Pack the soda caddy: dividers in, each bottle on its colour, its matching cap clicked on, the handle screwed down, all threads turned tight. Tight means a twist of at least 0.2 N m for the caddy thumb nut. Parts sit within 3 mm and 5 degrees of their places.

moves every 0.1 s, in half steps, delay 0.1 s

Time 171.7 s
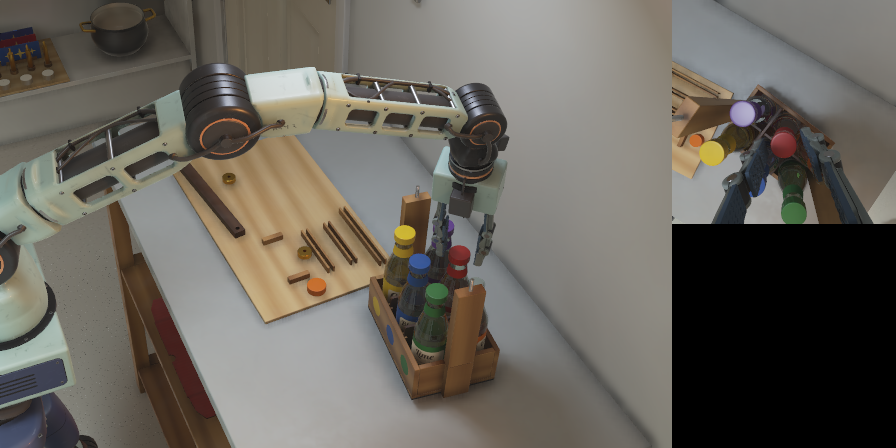C543 R557775534505599513594500466047e470690501

R480464502500496500500
R455470503500492500500
R431480502500488500500
R411486501500486500500
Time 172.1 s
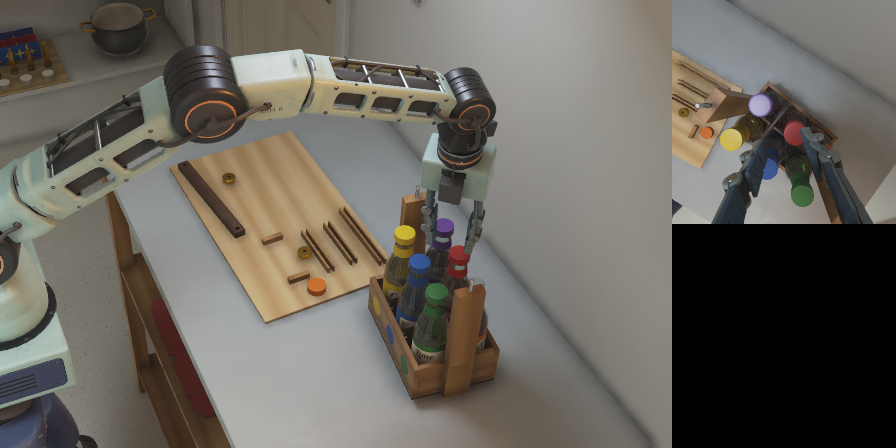C543 R550769534505599513595499470047e466683500

R401494504500484502500
R399506504500482502500
R408524507500482502500
R420538513498484502500
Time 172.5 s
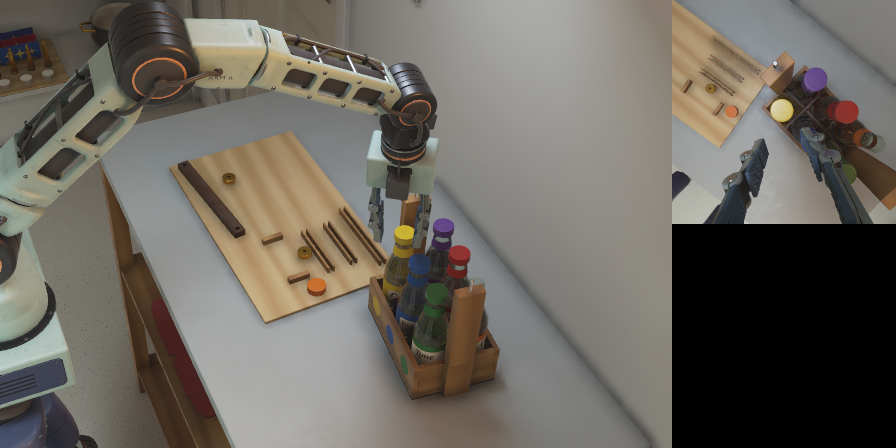C543 R530769535504599513598499482047e453667497

R435554520498484502500
R446570534500482502500
R455578541500480502500
R458580545500480502500
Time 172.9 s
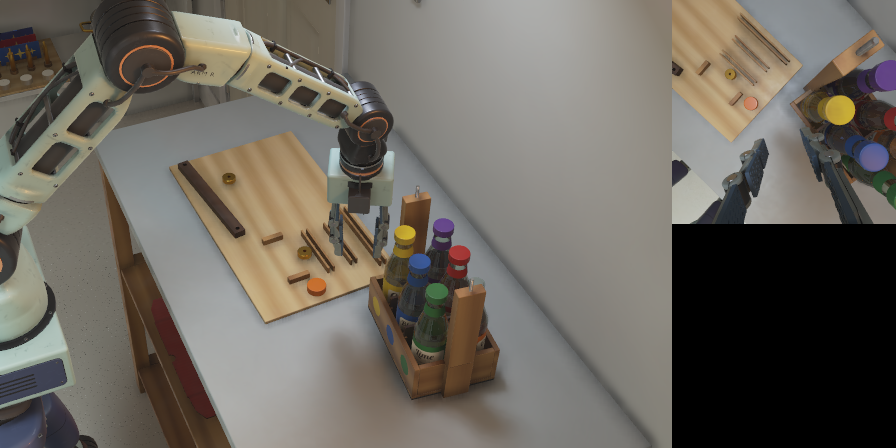C543 R516782540502599513600499495047e449663498

R460580548500482502500
R460580550500482500500
R460578548500482500500
R462574544500484500500
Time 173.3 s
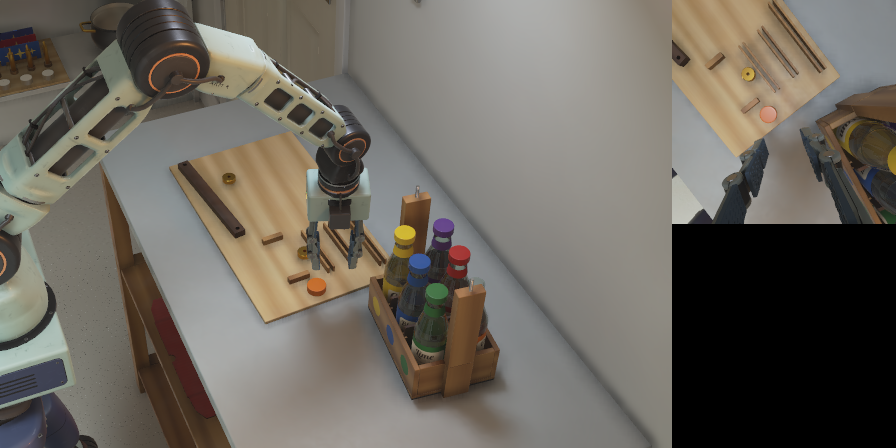C543 R507799551499599513600500509047e454669504

R467564538500488500500
R476548529500492500500
R488528519
R495516507
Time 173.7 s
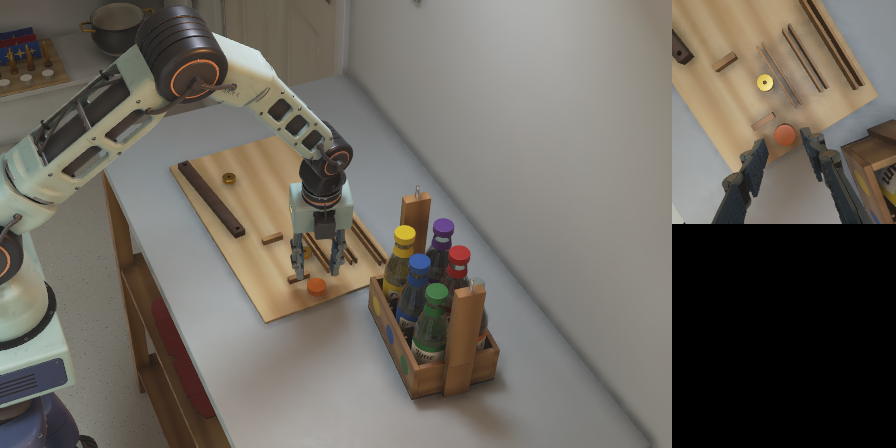C543 R501812558498599512598500518047e459676511

R500508502502500498500
hold
hold
hold
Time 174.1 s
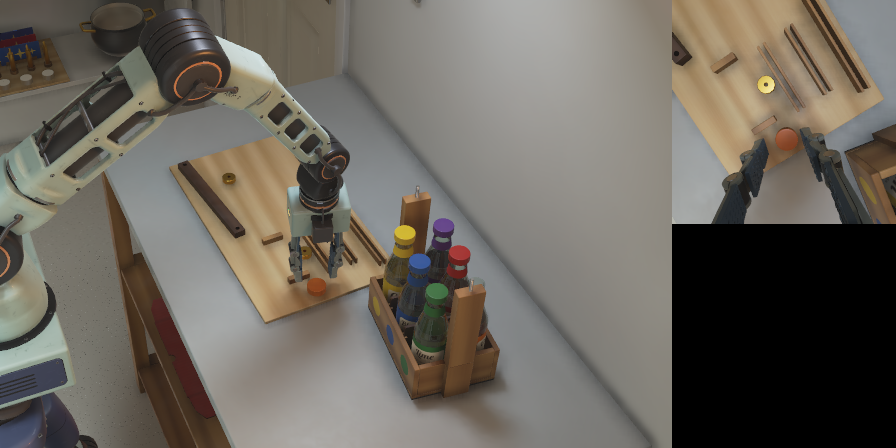C543 R501814559498599513598499518047e459677511

R502514498
R504526497
R504526498
R502520500
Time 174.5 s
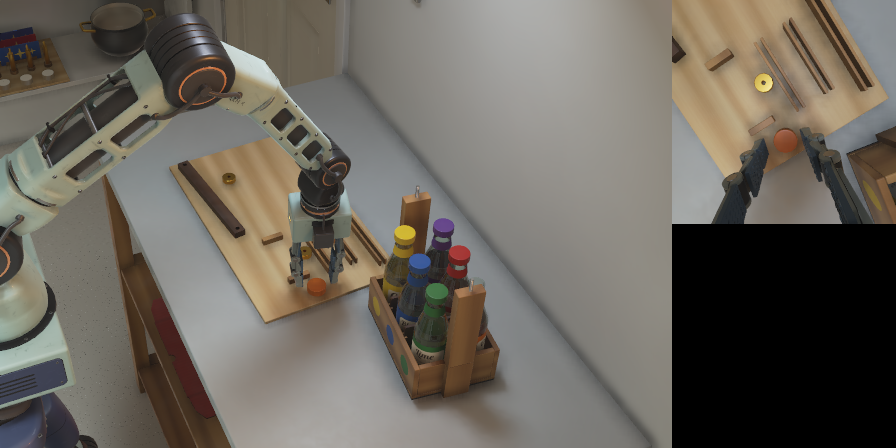C543 R501817558498599513598499518047e461679512

R498518500
R500516500
R500510500
hold
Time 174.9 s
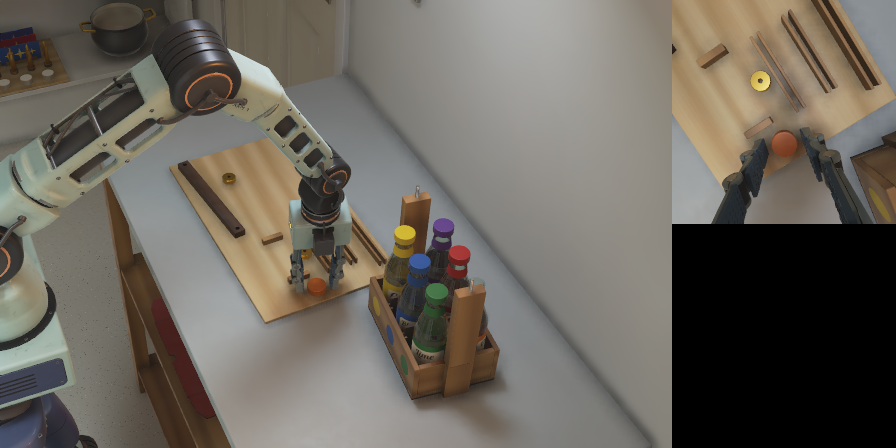C543 R501821558498599513598499517047e462682512

hold
hold
hold
R500500500500500502460
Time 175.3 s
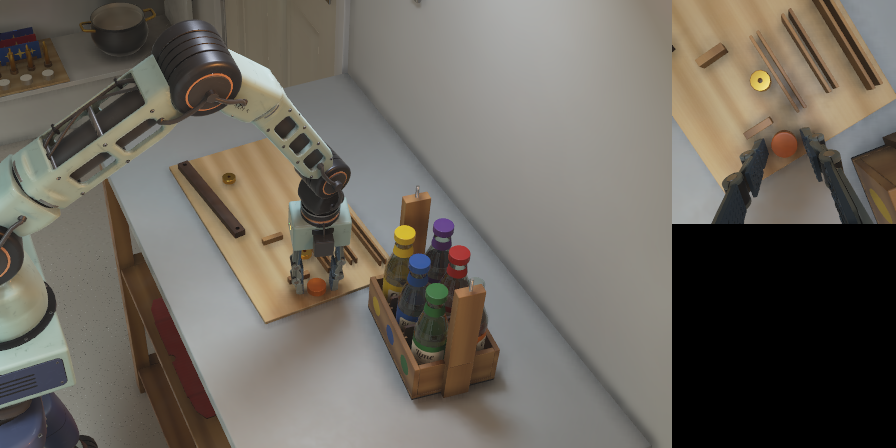C543 R501821558498599513598499517047e462682513

R500500500500500502460
R500502500500500500460
R500500500500500500462
hold
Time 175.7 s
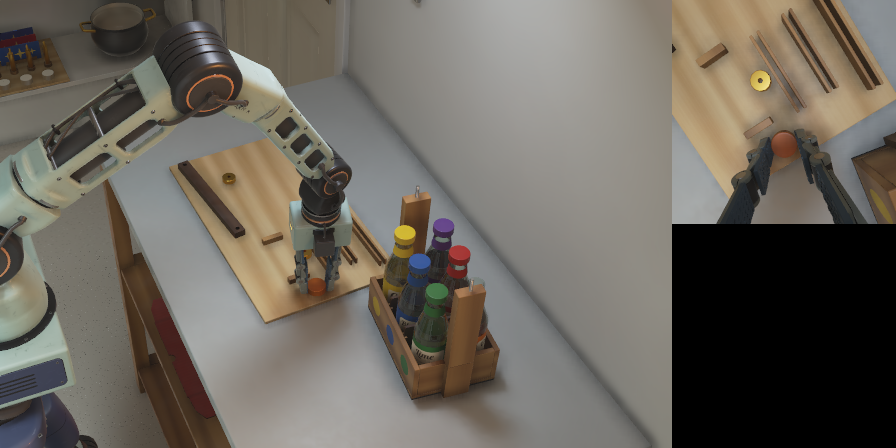C543 R501821558498599513598500518032e463682512

hold
R502486498
R504458497500502498500
R512434485500510498500
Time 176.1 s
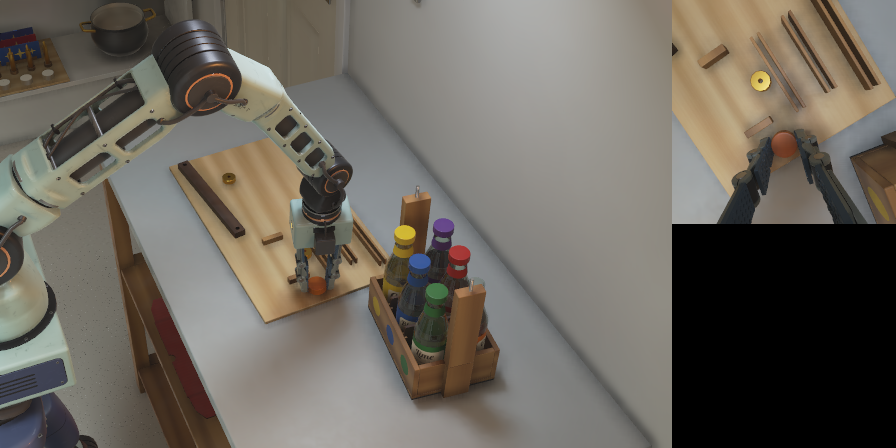C543 R502819558498599513598500517032e462682512

R526422469500520500500
R539418458500524502500
R542414453500526502500
R542414453500526500500
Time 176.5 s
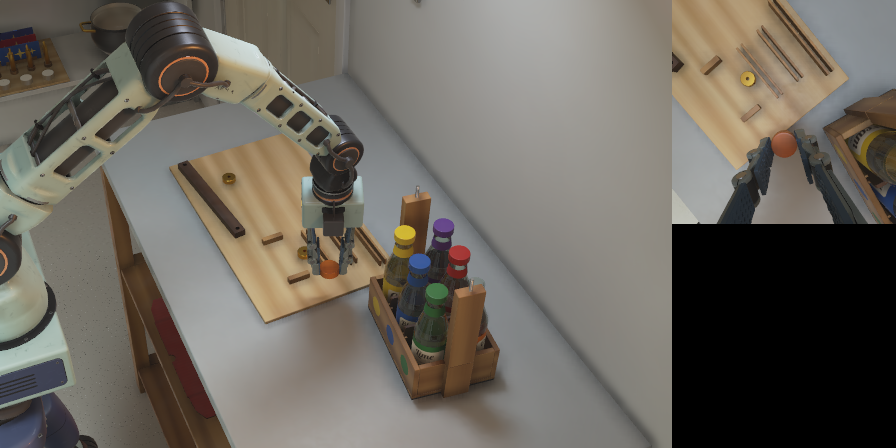C543 R508802551500599513600500503032e456672506

R542416453498524500500
R544416453498524502500
R548420455500526502500
R551424458500526500500
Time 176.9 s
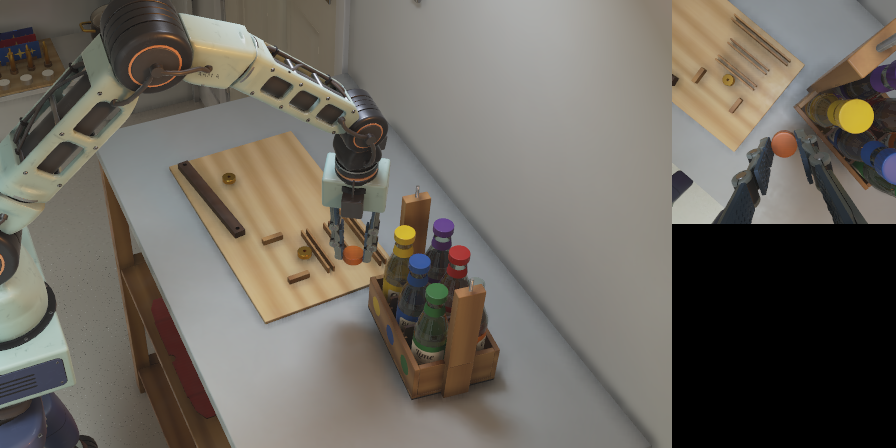C543 R517783541502599513599500484032e450665500

R559430459500526500500
R567446460500524500500
R579464459500524500500
R587482460500524500500
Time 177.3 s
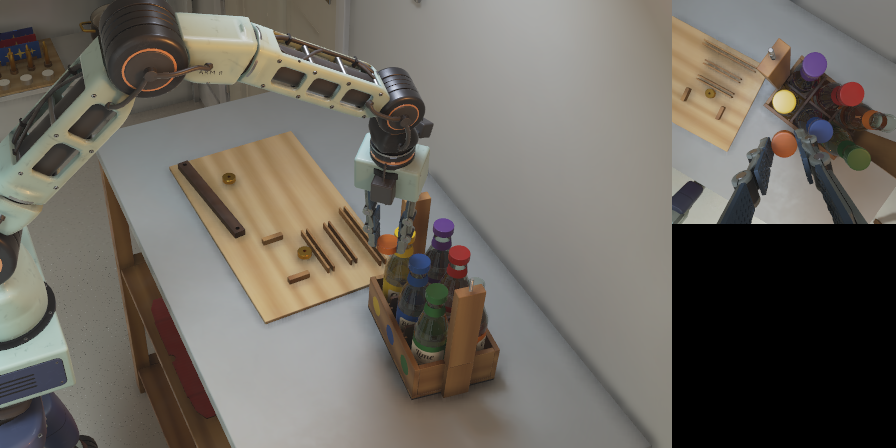C543 R531769532504599512594500465032e450664497

R593496461500524500500
R596506459498524498500
R594508459498524498500
R579508465500518498500
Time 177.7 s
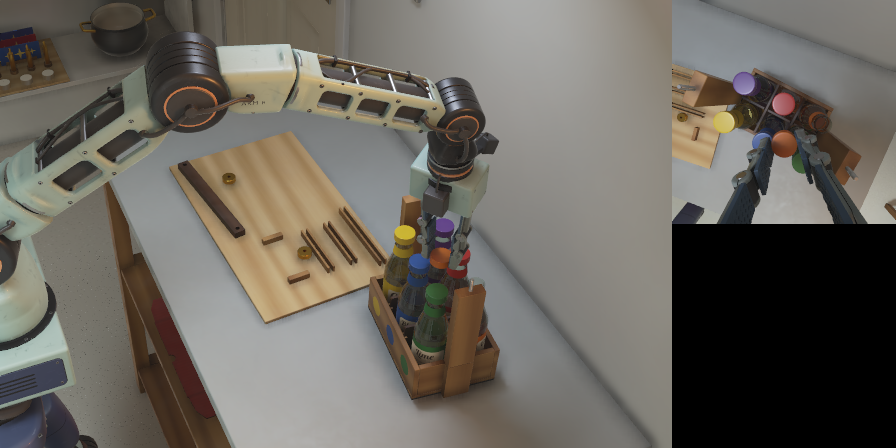C543 R551768523505599511586501449032e462676497

R560508473500510498500
R536508482
R515508492500502498500
hold
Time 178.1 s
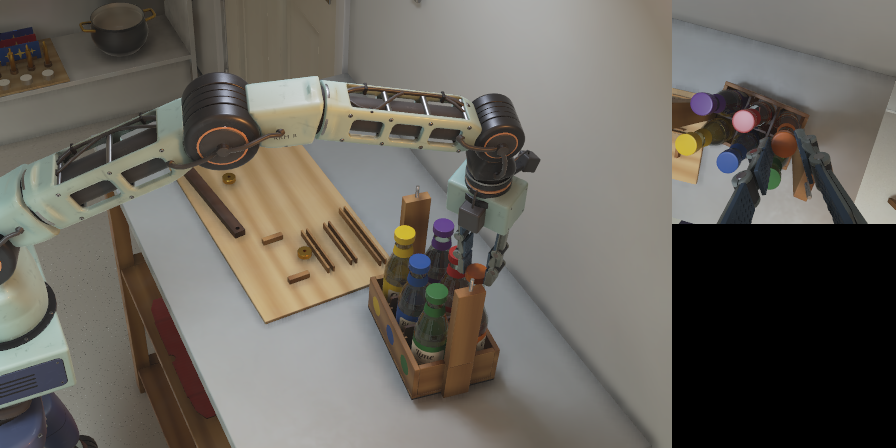C543 R562770518506599511582501443032e471690496

R500502500
hold
hold
R500508502498500500500
R500516502
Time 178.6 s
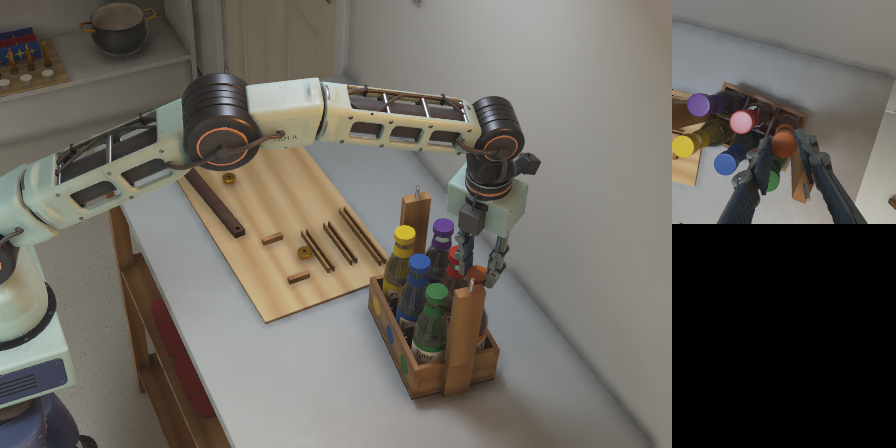C543 R562770518507599511582501443032e471690496

R500520502
R500520500
R500526500
R500530500
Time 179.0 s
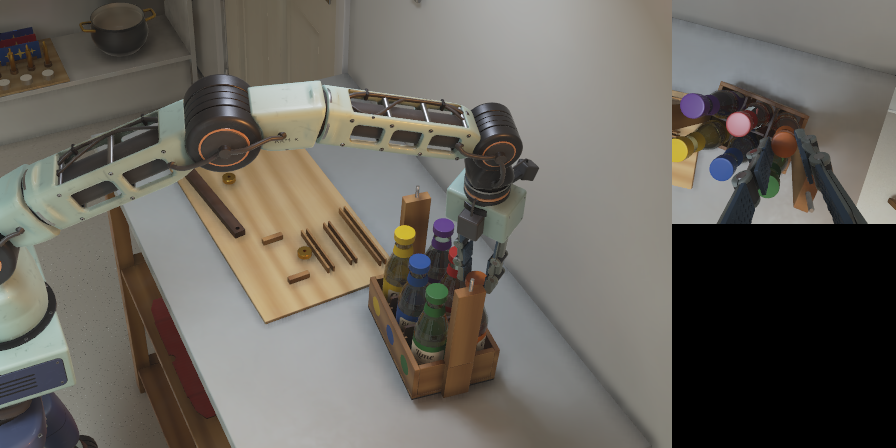C543 R562774518507599510582500443032e471691496

R500534500
R500540500
R500534502
R500526502
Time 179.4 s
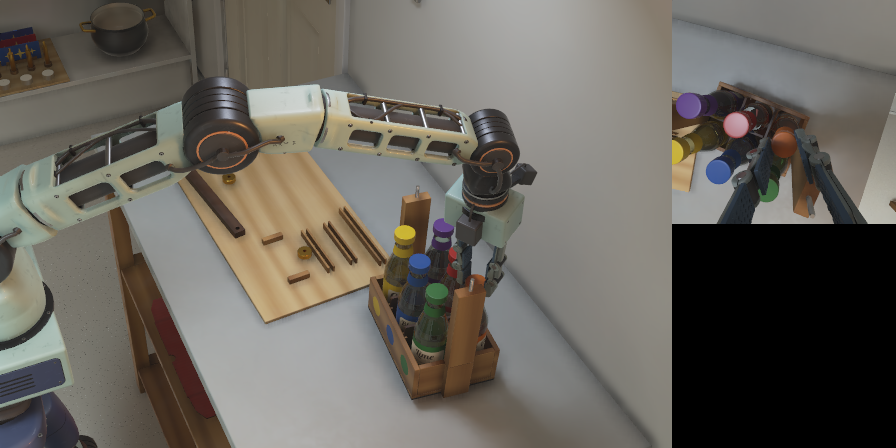C543 R562775518508599511582500443032e472692496

R500518502
R500514502
R500512502
hold
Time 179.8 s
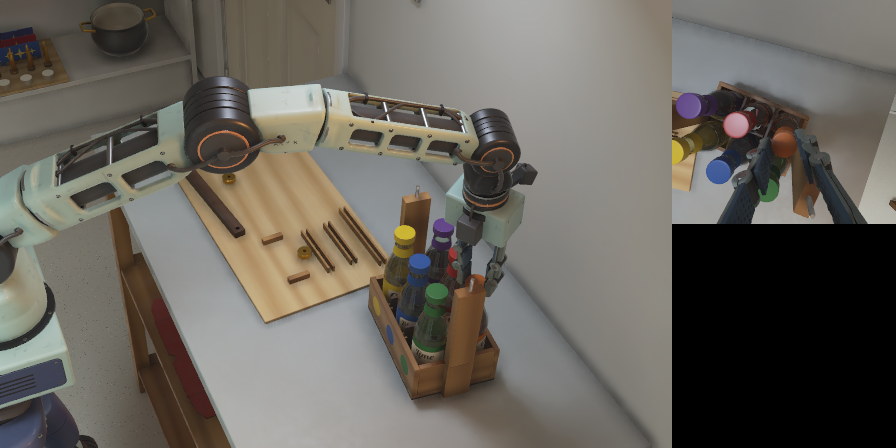C543 R562775518507599511582500443032e471691496

hold
R502502500500500500500
hold
hold
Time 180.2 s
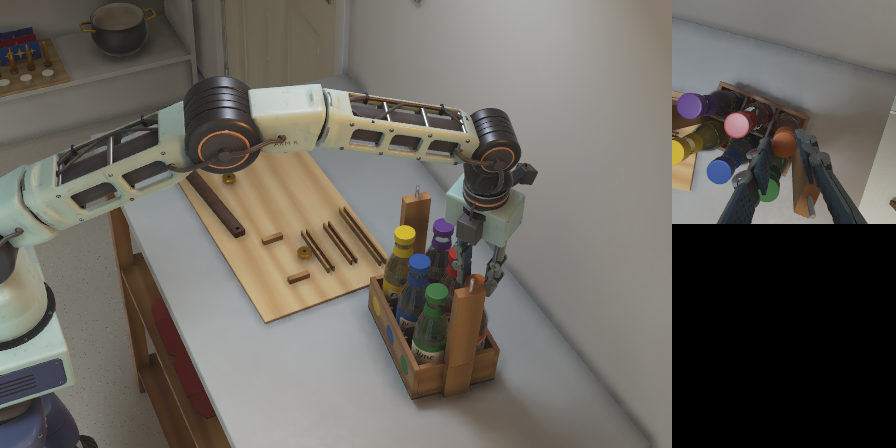C543 R562775518507599511582500443032e471692496

hold
R500500500500500500500
hold
hold
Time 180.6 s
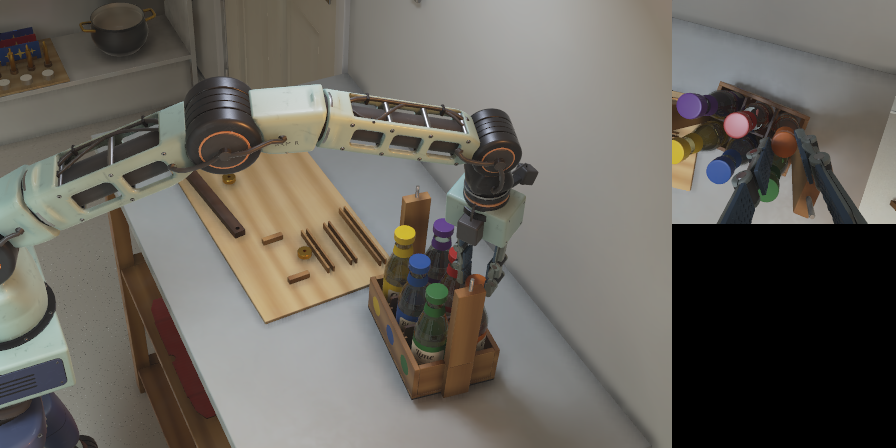C543 R562775518507599511582501443032e471691496

hold
hold
R502500500500500500515
hold
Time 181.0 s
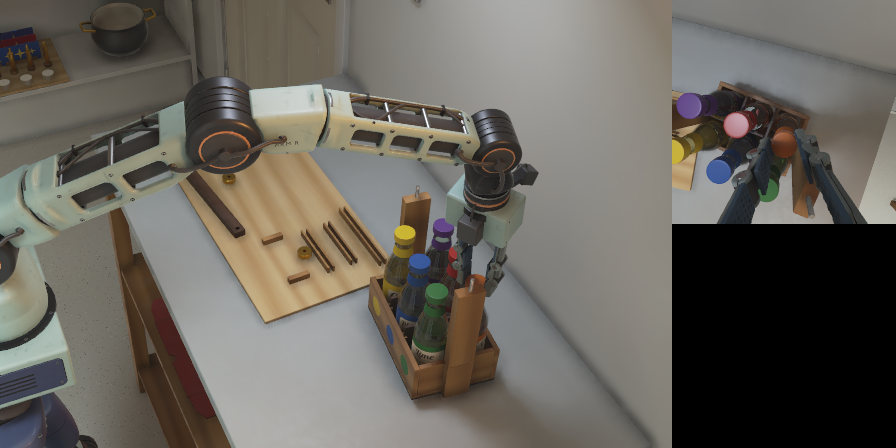C543 R562775518507599511582501443032e471691496

hold
hold
R498490502498500500500
R494472503
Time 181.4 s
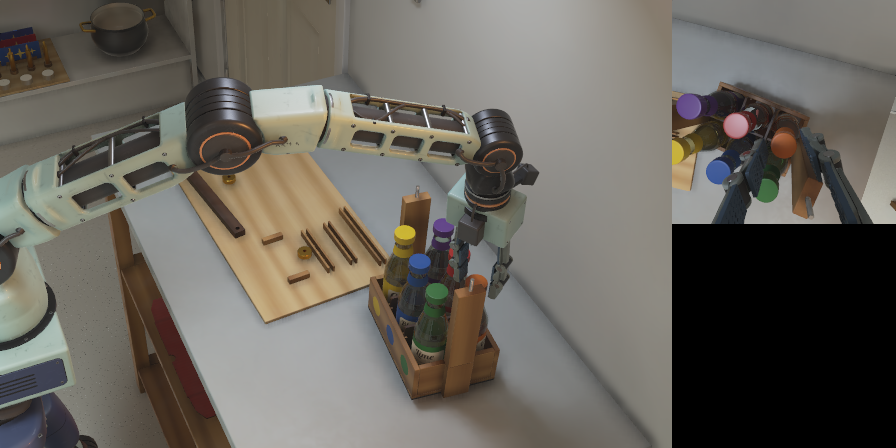C543 R562775518507599511582501443047e472692496

R480462514500494500500
R460470529500488500500
R438480547498482502500
R422486559498476502500
